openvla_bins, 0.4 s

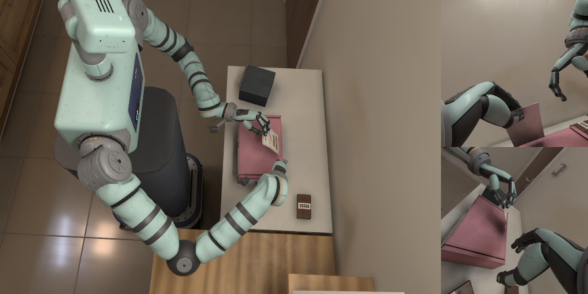R 169 91 1145, 0 36 93, 49 -81 31, 50, tips 13 8 105, 18 71 106, 3 70 105. L 143 -45 1191, 63 69 34, -74 40 55, 0, tips 13 -33 104, 17 -42 104, 3 -45 104. Base. Camera 1250, 1 -38 -92

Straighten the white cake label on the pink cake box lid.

129 116 139 128 128 128 159 128 128 128 128 128 128 128 128 128 117 134 144 128 126 129 0 128 128 128 128 128 128 128 128 128 128 128 128
